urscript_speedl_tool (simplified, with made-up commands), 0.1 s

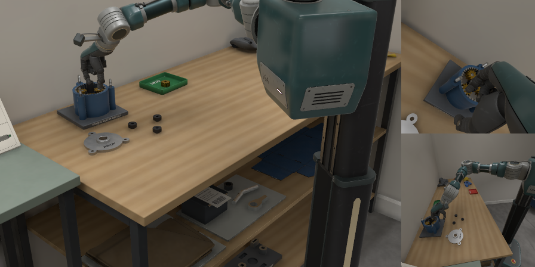R -313 583 1480, 1 100 0, -69 0 72, 27, tips 15 18 124, 15 75 125, 6 44 74, -10 40 66, -22 39 59. Base. Camera 731, 0 45 89, 100 -1 0

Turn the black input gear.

speedl(in_tool([-0.110, 0.184, 0.010, -0.10, 0.00, -0.68]), a=5)
rq_move(193)
set_thumb([0.000, 0.019, -0.003])
set_index([0.000, 0.000, 0.000])
set_middle([0.000, 0.000, 0.000])
set_ring([0.000, 0.000, 0.000])
set_little([0.000, 0.000, 0.000])
set_base([0.000, 0.000, 0.00])
